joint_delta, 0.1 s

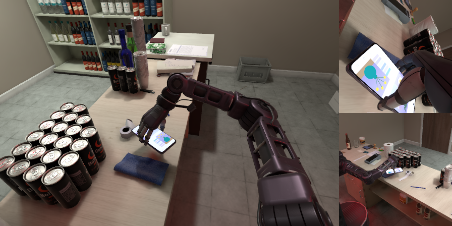R joints -35 87 51 92 116 -78 -64, 408 -430 85, 18 -9 -98, 50 87 2, 70, tips 13 -1 105, 18 81 106, 3 82 106, -10 77 103, -23 77 91. Torso joints 464. Camera 247 -12 536, 19 -76 -62, -97 -22 -2

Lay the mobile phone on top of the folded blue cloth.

R486537463524562530437485t500525500i499485501m500492500r500500500l500502499
